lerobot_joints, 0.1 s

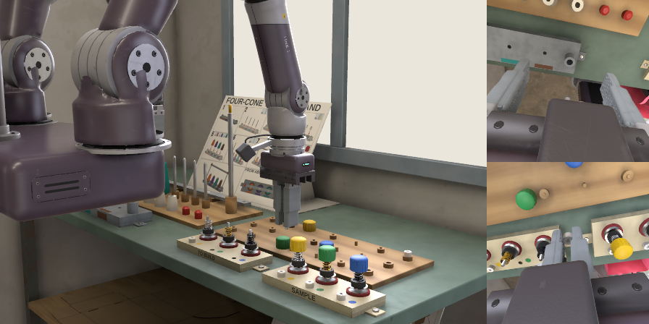R joints -7 27 36 96 -1 20 7, 416 -145 87, 0 0 -100, 0 -100 0, 13. L joints 20 15 27 103 0 35 -20, 396 311 190, 0 0 -100, 0 -100 0, 94. Torso joints 747. Base. Camera -360 -944 385, 63 75 -17, 76 -65 -1
{"right_j1.pos": -7.0, "right_j2.pos": 27.1, "right_j3.pos": 35.8, "right_j4.pos": 96.5, "right_j5.pos": -0.5, "right_j6.pos": 20.5, "right_j7.pos": 7.5, "right_grip.pos": 13, "left_j1.pos": 19.9, "left_j2.pos": 14.9, "left_j3.pos": 27.4, "left_j4.pos": 103.0, "left_j5.pos": -0.1, "left_j6.pos": 34.7, "left_j7.pos": -19.9, "left_grip.pos": 100, "t1.pos": 746.7, "forward.pos": 0.0, "left.pos": 0.0, "turn_left.pos": 0.0}

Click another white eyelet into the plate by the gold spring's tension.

{"right_j1.pos": -15.4, "right_j2.pos": 23.4, "right_j3.pos": 37.5, "right_j4.pos": 101.1, "right_j5.pos": 1.1, "right_j6.pos": 18.1, "right_j7.pos": 14.3, "right_grip.pos": 0, "left_j1.pos": 20.0, "left_j2.pos": 14.9, "left_j3.pos": 27.4, "left_j4.pos": 103.0, "left_j5.pos": 0.0, "left_j6.pos": 34.6, "left_j7.pos": -20.0, "left_grip.pos": 100, "t1.pos": 746.7, "forward.pos": 0.1, "left.pos": 0.0, "turn_left.pos": 0.0}
